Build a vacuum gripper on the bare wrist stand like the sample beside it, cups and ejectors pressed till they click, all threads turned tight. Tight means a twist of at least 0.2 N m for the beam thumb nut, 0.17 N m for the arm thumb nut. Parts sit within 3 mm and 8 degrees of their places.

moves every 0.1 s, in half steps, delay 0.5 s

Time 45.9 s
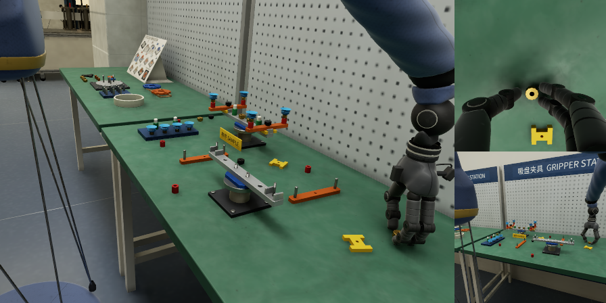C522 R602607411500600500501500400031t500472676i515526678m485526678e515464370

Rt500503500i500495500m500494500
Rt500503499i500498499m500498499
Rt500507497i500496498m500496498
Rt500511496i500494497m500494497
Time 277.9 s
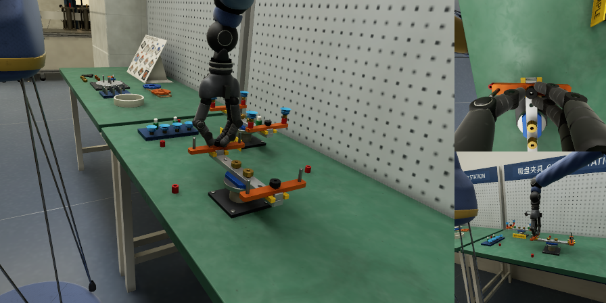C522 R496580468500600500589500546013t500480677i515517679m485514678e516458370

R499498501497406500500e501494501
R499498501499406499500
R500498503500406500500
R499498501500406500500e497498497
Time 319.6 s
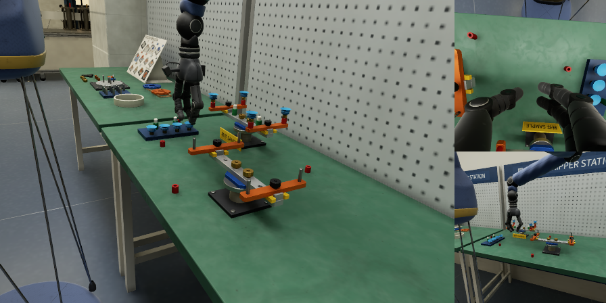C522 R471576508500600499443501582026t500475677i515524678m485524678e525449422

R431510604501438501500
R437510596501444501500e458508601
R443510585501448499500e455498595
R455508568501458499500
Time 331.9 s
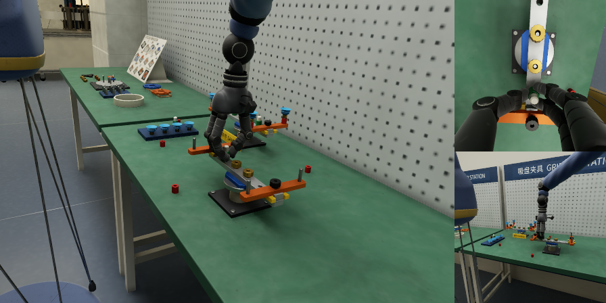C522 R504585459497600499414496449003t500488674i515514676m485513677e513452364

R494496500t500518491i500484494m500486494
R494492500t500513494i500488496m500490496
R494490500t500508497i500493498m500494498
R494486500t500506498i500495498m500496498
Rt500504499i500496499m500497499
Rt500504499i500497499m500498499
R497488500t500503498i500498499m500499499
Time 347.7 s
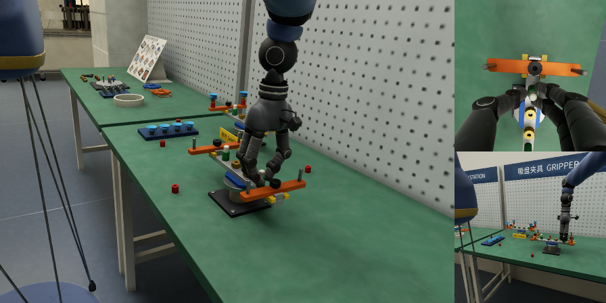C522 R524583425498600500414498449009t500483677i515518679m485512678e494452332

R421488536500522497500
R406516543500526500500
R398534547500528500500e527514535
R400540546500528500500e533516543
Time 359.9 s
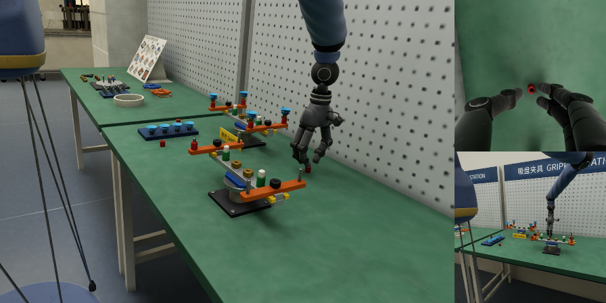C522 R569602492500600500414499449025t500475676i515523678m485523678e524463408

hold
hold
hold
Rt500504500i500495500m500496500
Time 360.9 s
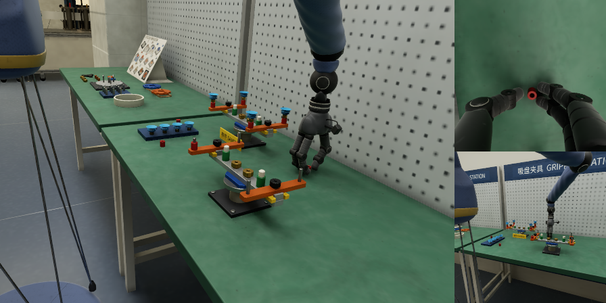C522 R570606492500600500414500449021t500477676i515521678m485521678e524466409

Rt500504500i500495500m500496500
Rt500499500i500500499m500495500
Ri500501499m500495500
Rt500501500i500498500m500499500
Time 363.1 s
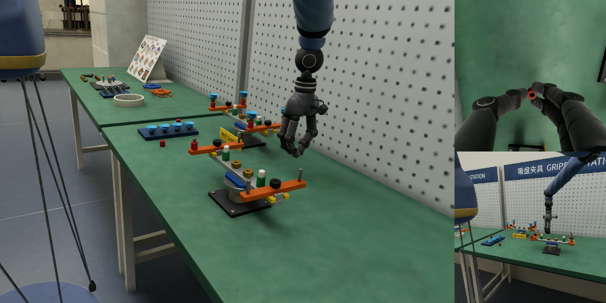C522 R554590488501600500414501449005t500485676i515512678m485512678e523456397

R413448481e489478469
R428460486
R445474489
R469494494
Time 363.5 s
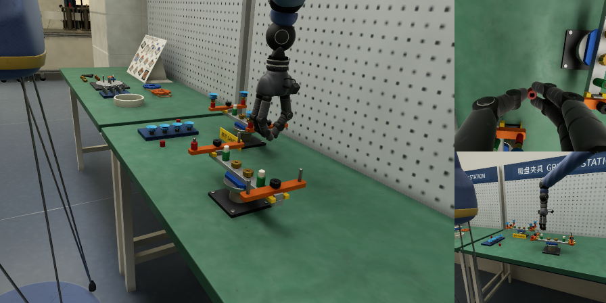C522 R532576482501600500414501449004t500485676i515512678m485512677e520450384

R487510498t500506498i500493497m500497499
R496514501t500505498m500498499
R499508501i500494497
R497502500
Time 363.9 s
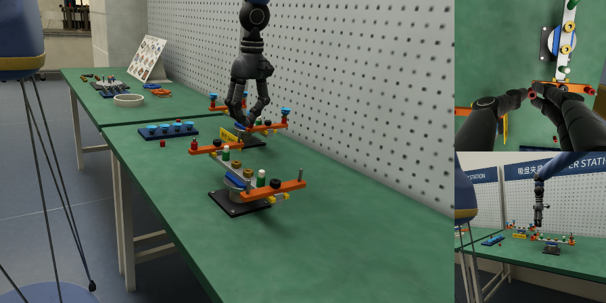C522 R515566478501600500414501449004t500485676i515512678m485512678e518444378

R496500501
hold
R497498500
hold
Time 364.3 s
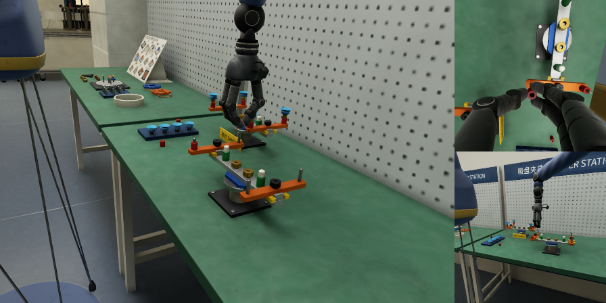C522 R513568478500600500414500449005t500485676i515512678m485512678e518445377

hold
hold
R497504503497500500500
R497510506496500501500
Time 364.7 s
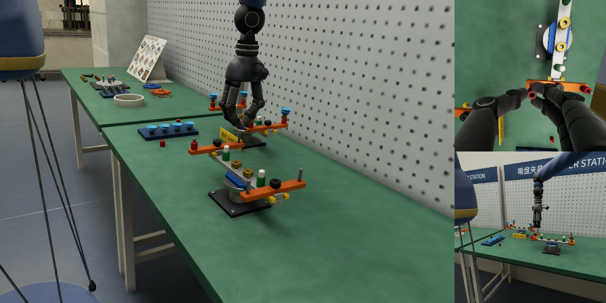C522 R513569478500600500414500449005t500485676i515512678m485512678e518446378

R498514504496500501500
R499514501
R497520500
R496526501
R496528501e503512503
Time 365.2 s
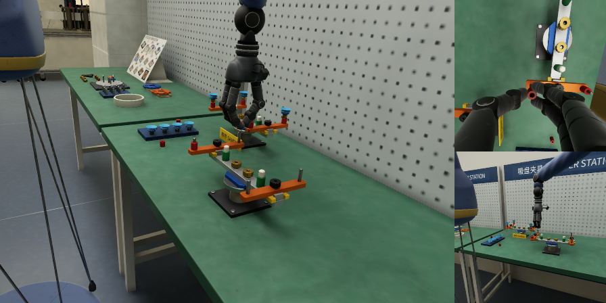C522 R513569478500600499414499449005t500485676i515512678m485512678e518446378

R499524501
R499516501
R496510498
R496502498
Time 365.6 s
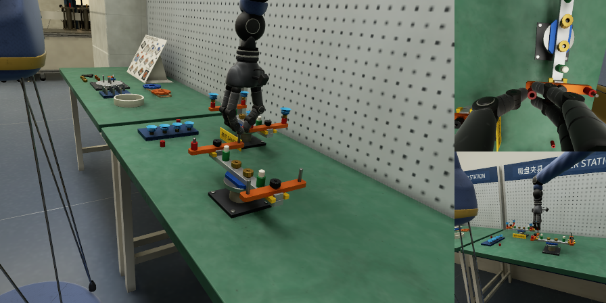C522 R513574478499600497414498449005t500485676i515512678m485512678e519448381

hold
hold
Rt500504499i500495498m500499500
Rt500501500i500498500
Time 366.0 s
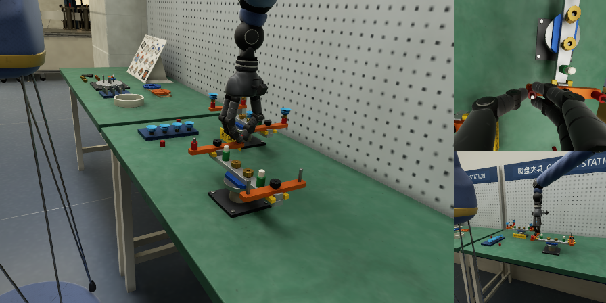C522 R513579478499600497414498449005t500485676i515512678m485512678e520450382

Rt500499500i500501500m500501500
R499492501t500498500i500502500m500502500
R497470503501500499500t500497500i500503500m500504500
R491452505t500496500i500504500m500505500
R467454523501500499500t500494500i500509500m500509500
R439472547503500500500
R418502564501500499500t500497500e518504566
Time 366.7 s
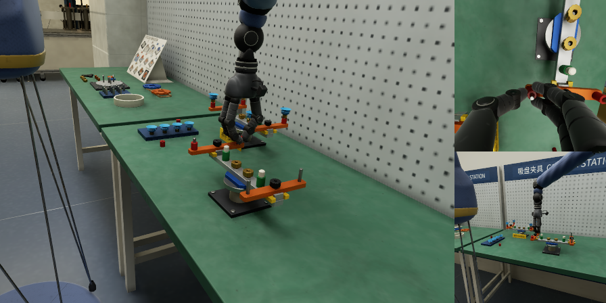C522 R513580478499600497414498449006t500484677i515512678m485512678e520451382

R406524573501500499500e521518585
R402534577t500499500e519530601
R399536574e514538608
R401534575
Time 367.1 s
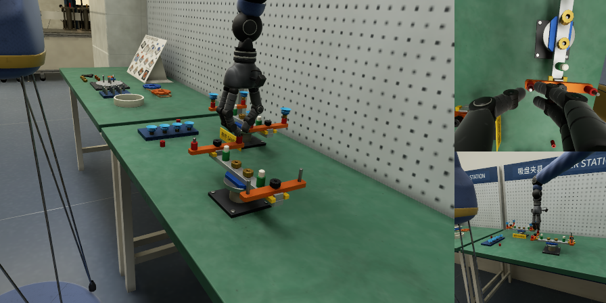C522 R510572480500600499414499449016t500479677i515517678m485518678e519447382

R401534575
R401534575e499540617
R401536575e493540617
R406532570e488540609
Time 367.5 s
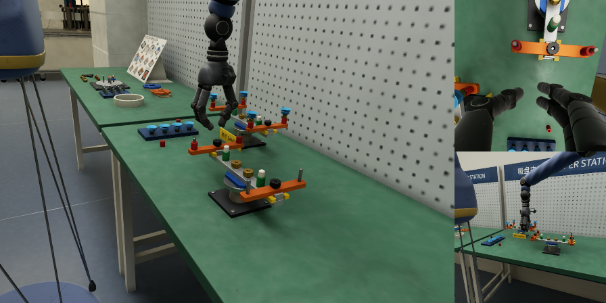C522 R491576495501600499414500449024t500476677i515523678m485523678e524451402

R415530562e483520604
R434522549e482492592
R450516537e486494566
R471516519e491510531
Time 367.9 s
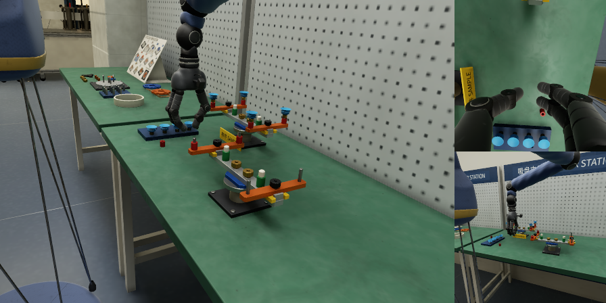C522 R470584511501600499414500449025t500475677i515523678m485523678e525459429

R493516504e499516501
R500512500e503508492
R499508499e503506492
R497504503e502510493
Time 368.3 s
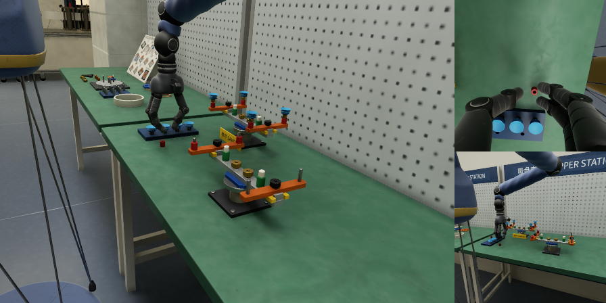C522 R452591525501600499414500449025t500475677i515523678m485523678e520462455

Re503508492
hold
R497498500
hold
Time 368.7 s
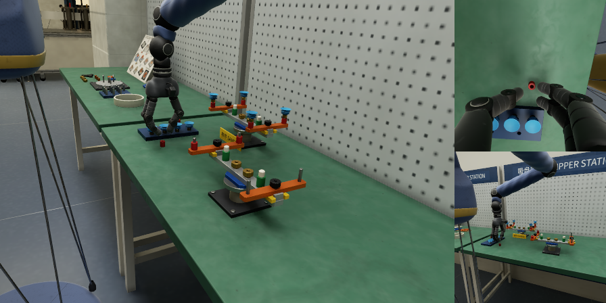C522 R449595527500600499414500449025t500475677i515523678m485523678e519464460

hold
R497514500
R499532499
R499536499
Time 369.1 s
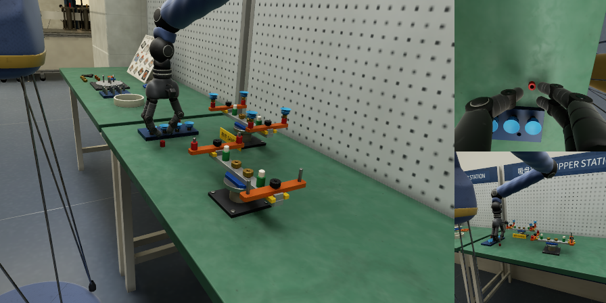C522 R449596527500600500414500449025t500475677i515523678m485523678e519465460

R499532499
R497526500
R497516500
R497508500
hold
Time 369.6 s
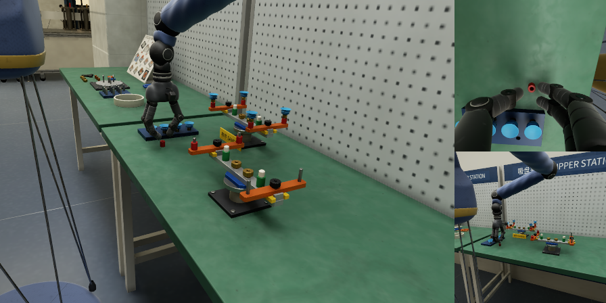C522 R449600527500600500414500449025t500475677i515523678m485523678e519468460

hold
hold
R497500503t500505500i500495500m500496500
hold
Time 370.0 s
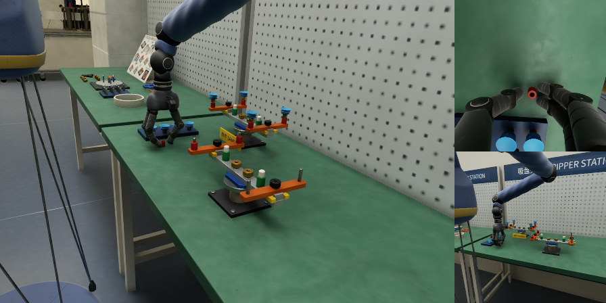C522 R449605527500600500414500449025t500475677i515523678m485523678e518473460

Rt500505500i500495500m500496500
Rt500505500i500495500m500496500
Rt500505500i500495500m500496500
Rt500505500i500495500m500496500
Rt500505500i500495500m500496500
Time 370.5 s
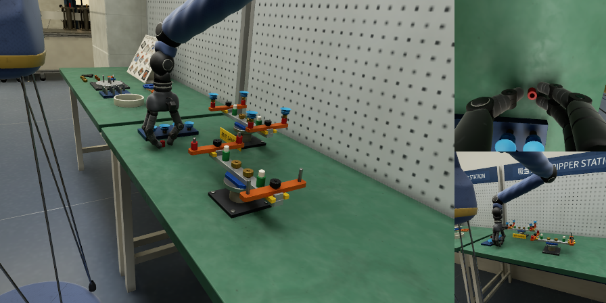C522 R449606527500600500414500449021t500478677i515521678m485521678e518473460

Rt500501500i500495500m500499500
Ri500494500m500501500
Rt500502499i500499499m500499499
Rt500506498i500498499m500496499
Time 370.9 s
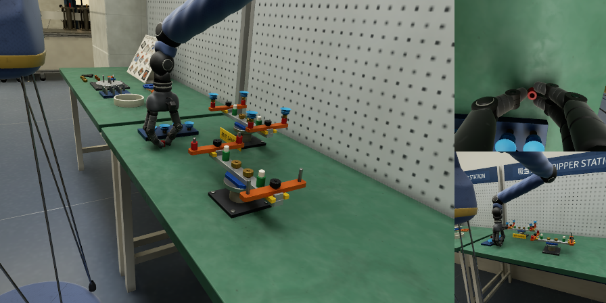C522 R449606527500600500414500449009t500484677i515515678m485517678e518473460

Rt500509497i500497498m500494498
Rt500507497
Ri500496498
Rt500505498
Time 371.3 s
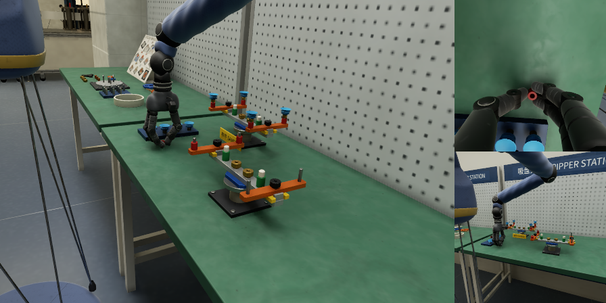C522 R449606527500600500414500449006t500485677i515511679m485516678e518473460

hold
R499494501
R499476499e504482493
R502456490t500506498e509466483
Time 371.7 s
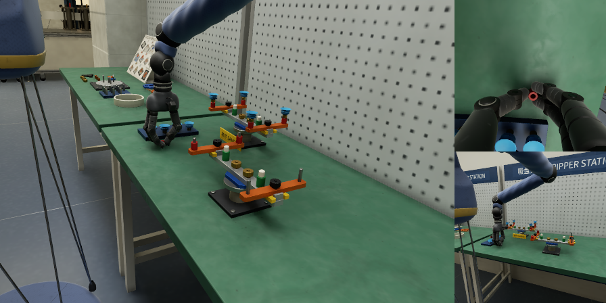C522 R449606527500600500414500449004t500487676i515511678m485516678e518473460

R515446466m500494498e517458454
R531448440e525456419
R543448418t500507497i500496498e527452392
R549446409m500493498e523450379
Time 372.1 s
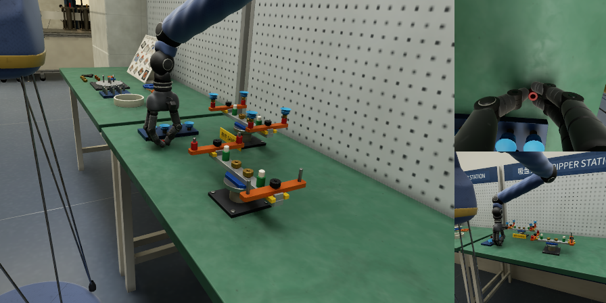C522 R449605527500600500414500449004t500487676i515511678m485516678e518473460

R549446406i500495498
R549444406t500507497
R549444409e500450364
R549444409e492450361
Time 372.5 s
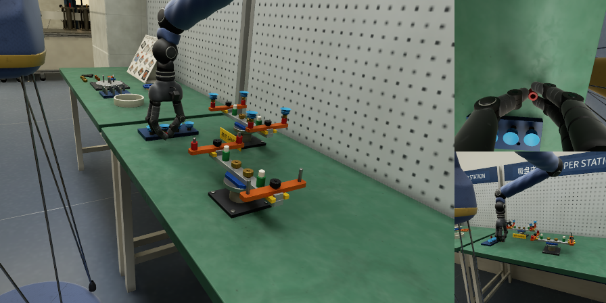C522 R454595517500600500414500449004t500487677i515511678m485516678e521465450

R548444408e484456352
R549446406e474464351
R552454404e464470349
R552462401e456478349
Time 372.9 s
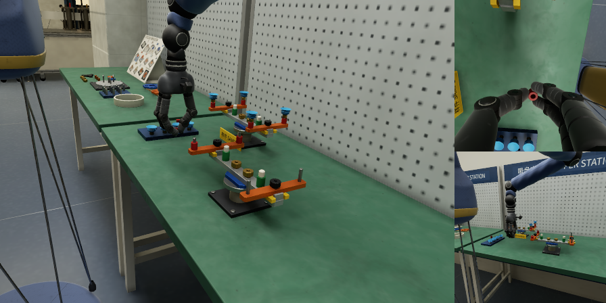C522 R466583496500600500414501449003t500487676i515510677m485516678e525454423

R553476399e448490353
R555486398
R555494395
R555494395
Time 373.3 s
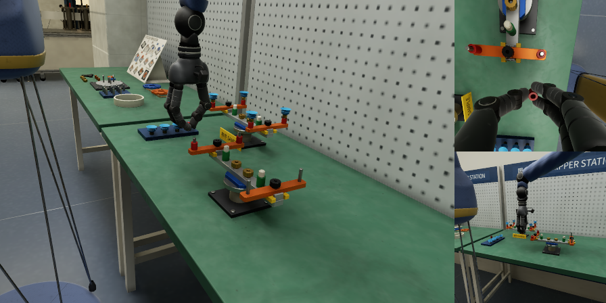C522 R477571476500600501414501449003t500487676i515510677m485516678e521444391

R555494395e422516381
R556492397e421514391
R556490397
R555492398i500496499m500492497
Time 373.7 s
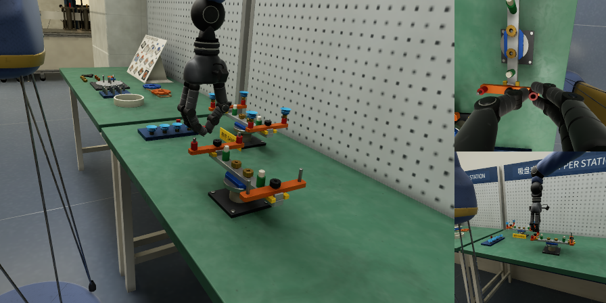C522 R489567453500600501414500449003t500487676i515510677m485516678e510441359

R550494405
R544494416
R536494433
R525496451
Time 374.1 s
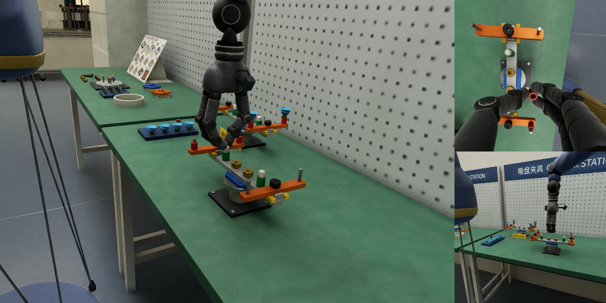C522 R502566430500600501414500449003t500487676i515510677m485516678e493445332

R512504475
R502512493
R499512501
R497508503
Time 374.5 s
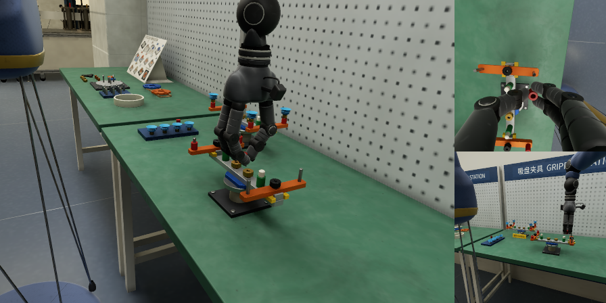C522 R513565410500600501414500449003t500487676i515511678m485515678e477451315

hold
hold
R499498501
hold
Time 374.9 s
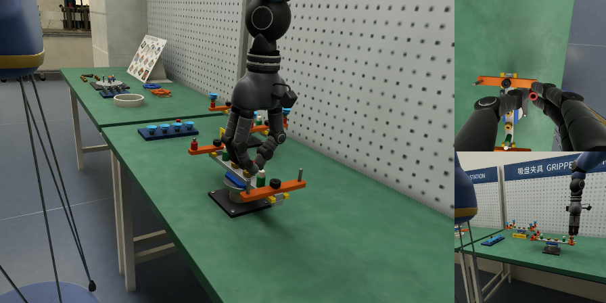C522 R516567405500600500414500449003t500487676i515511678m485515678e473453311

hold
hold
hold
R496504501497500503500
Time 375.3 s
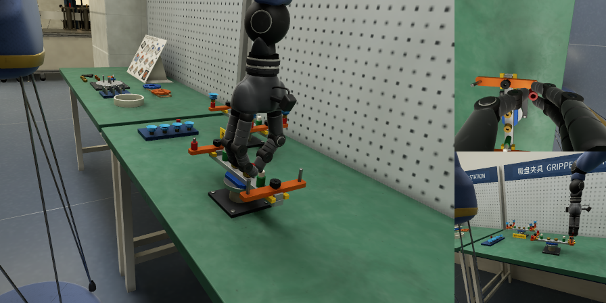C522 R516568405500600500414500449003t500487676i515511678m485515678e473453311

R496512501496500507500
R497516503
R499516501499500501500
R497520500
R497524500
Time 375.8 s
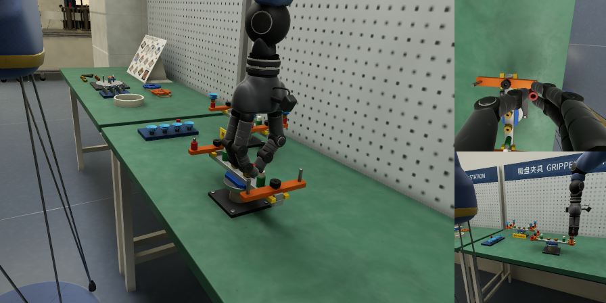C522 R516569405500600500414500449003t500487676i515511678m485515678e473453311

R499528501t500505498
R499524501t500504499i500497499m500493498
R499516501
R497508503500500500500t500505498m500493497
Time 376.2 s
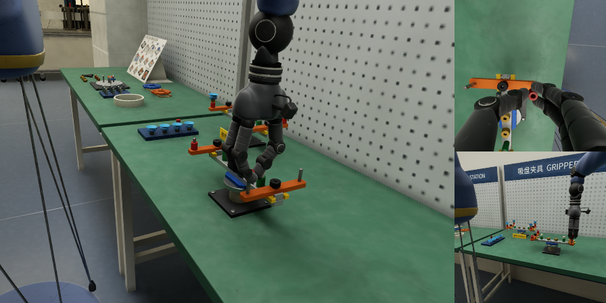C522 R516572405497600498414496449003t500487676i515511678m485515678e477453314

R499502501t500506498m500492497
Ri500495498m500491497e499492501
Rt500506498
hold
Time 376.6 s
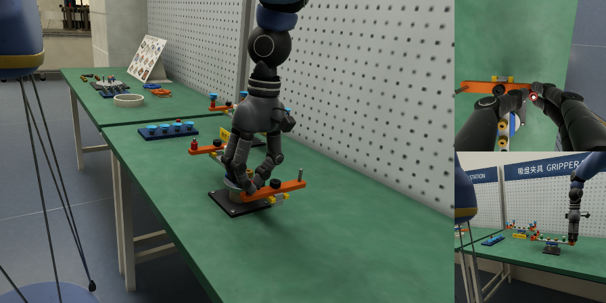C522 R516579405497600498414496449003t500487676i515511678m485515678e478454316

Rm500491496
Rt500504498i500496498m500493497
Rt500501499i500499499m500498499
Rt500499500i500501500m500501500
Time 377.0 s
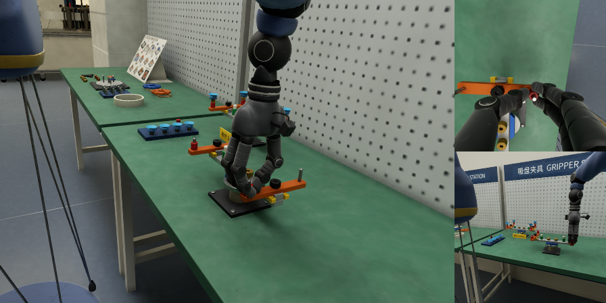C522 R516580405497600498414496449003t500488676i515511678m485516678e479453316

Rt500498500i500502500m500502500
R496492501t500496500i500503500m500503500
R496472501501500499500t500495501i500504500m500503500
R494452506t500490501i500512500m500509500
R485446531502500496500i500512500m500507500
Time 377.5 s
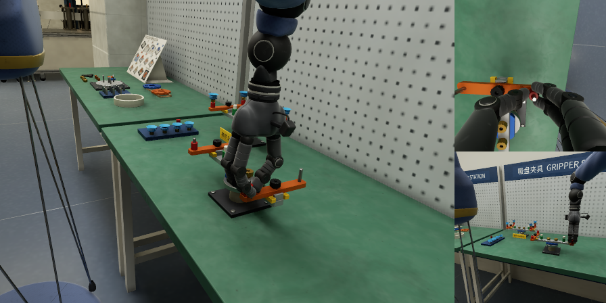C522 R516580405497600498414496449004t500488676i515511678m485516678e479453316

R476454562t500494500i500507500m500503500
R468472591500500497500i500501500m500498500e553474549
R463490609501500499500e569474572
R460500618e576476583
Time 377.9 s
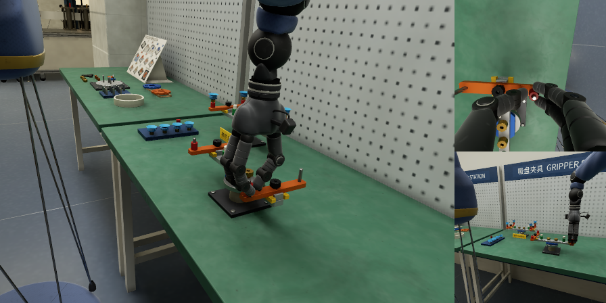C522 R516578405497600498414497449011t500484676i515515678m485520678e478453315

R458504615e577478595
R458502615e574482601
R456502616e570492608
R456502616e564494610
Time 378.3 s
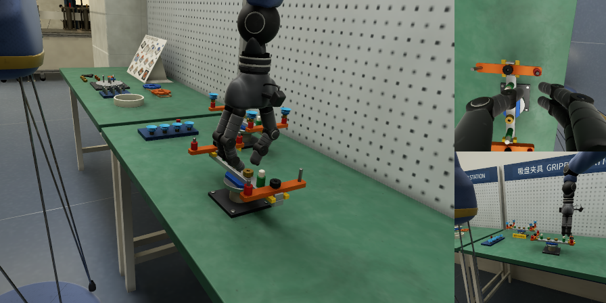C522 R512569417500600499414500449026t500476677i515525678m485525678e483449321

R458502615e558494616
R459504616e552498621
R459506616e547500624
R458510615e540506623
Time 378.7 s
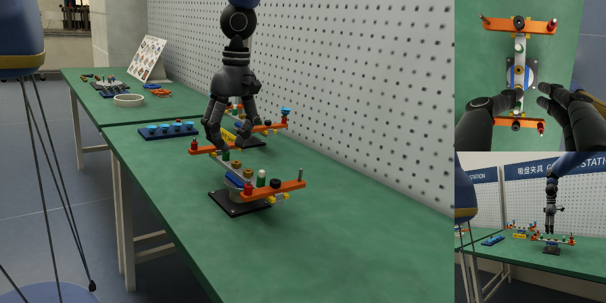C522 R504570442500600499414500449025t500476677i515524678m485524678e502444344

R458514615e531514628
R458518612e524520621
R459516614e517520619
R460518615e510520626
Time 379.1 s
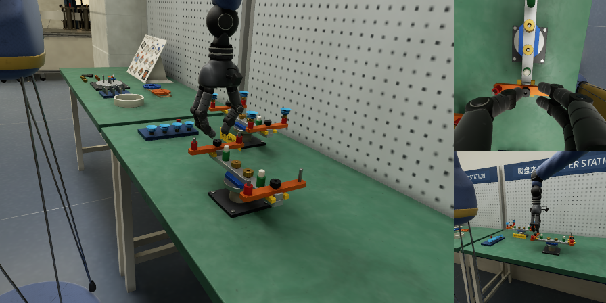C522 R495571467500600499414500449025t500476677i515524678m485523678e516442373

R459518614501500499500e504524620
R456518614e497524619
R458518615e492526616
R459516614e486522613
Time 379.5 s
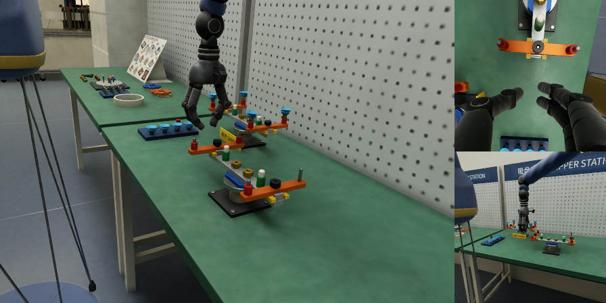C522 R486575492500600499414499449025t500476677i515524678m485523678e523443404

R461518612e480522610
R459518614e476528606
R458520612
R459518614e465526605
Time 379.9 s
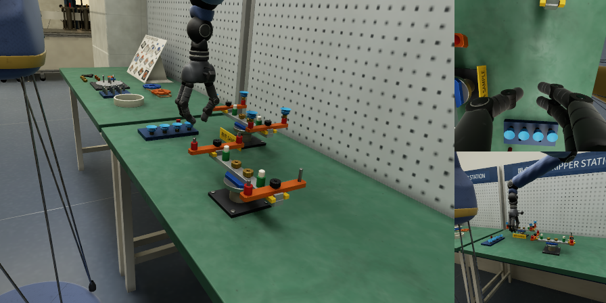C522 R478579517500600499414499449025t500476677i515523678m485523678e524448433

R459516614
R459518614
R461518609e453526592
R464516601e451516585
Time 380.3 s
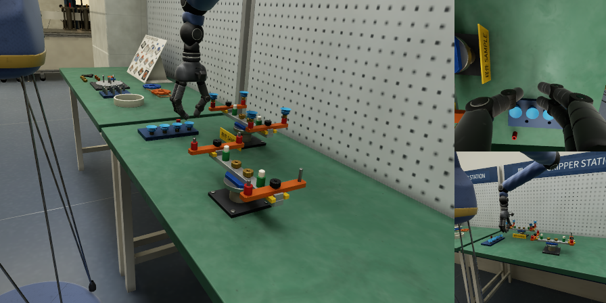C522 R470584542500600499414499449025t500476677i515523678m485523678e519453460

R468514591
R473512573
R479508553
R489510529
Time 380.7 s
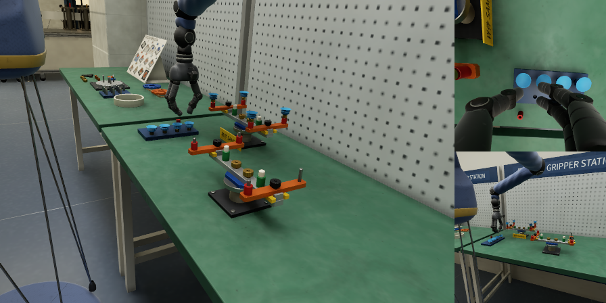C522 R461588567500600499414499449025t500476677i515523678m485523678e510458483

R497514508
R499514499
R497508497
R499504499
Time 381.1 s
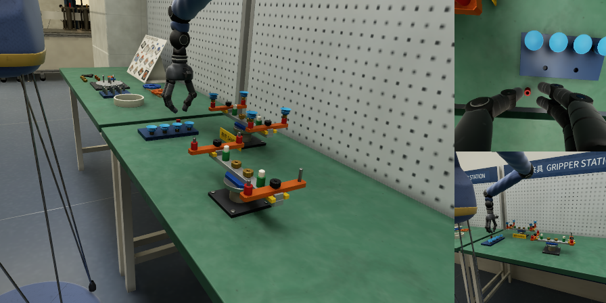C522 R454592587500600499414499449025t500476677i515523678m485523678e499462501

hold
hold
hold
R500514503
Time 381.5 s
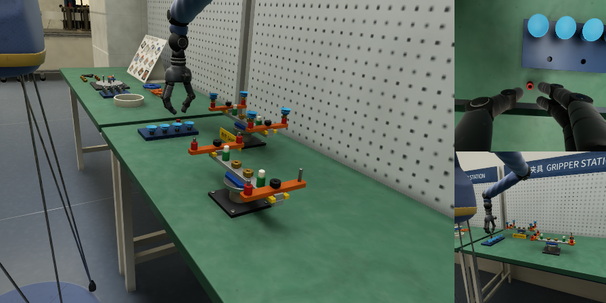C522 R453595591500600499414500449025t500476677i515523678m485523678e497464504

R503532503
R503538503
R503534503
R499526501
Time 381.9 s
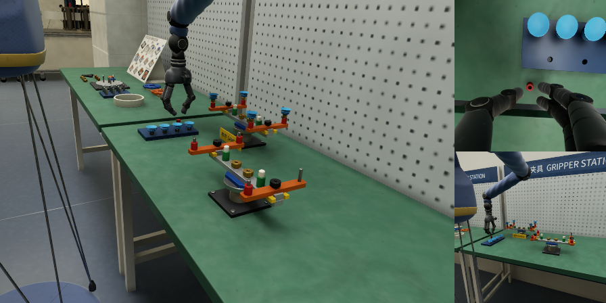C522 R453596591500600499414500449025t500476677i515523678m485523678e497465504

R497516500
R497508500
hold
R497500500
